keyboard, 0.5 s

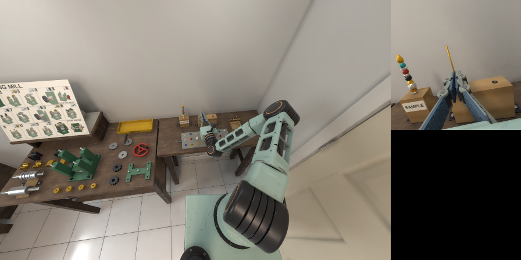R 47 633 625, -21 1 98, 98 -1 21, 1. Base. Camera 732, 0 79 62, 100 0 0

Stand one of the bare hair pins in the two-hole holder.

> f3 z17
